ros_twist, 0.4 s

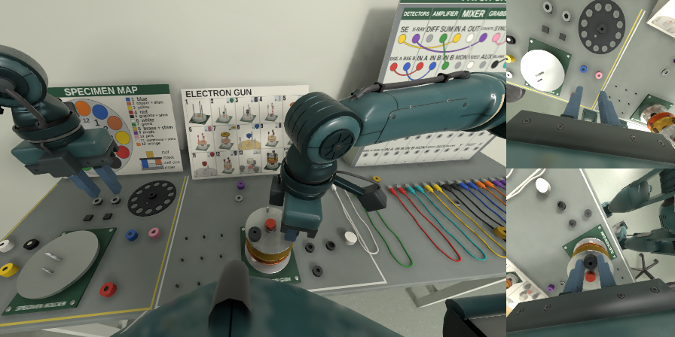R 278 -93 156, 0 0 -100, -96 28 0, 25. L 374 270 190, 0 0 -100, 16 -99 0, 29. Base. Camera 112 -7 463, 73 -6 -68, -9 -100 0

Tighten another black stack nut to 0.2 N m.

right_twist: {linear: {x: -0.002, y: 0.000, z: -0.001}, angular: {x: 0.00, y: 0.00, z: -2.08}}
right_gripper: {position: 0.000}
left_twist: {linear: {x: 0.000, y: 0.000, z: 0.000}, angular: {x: 0.00, y: 0.00, z: 0.00}}
left_gripper: {position: 0.029}
cmd_vel: {linear: {x: 0.000, y: 0.000}, angular: {z: 0.000}}
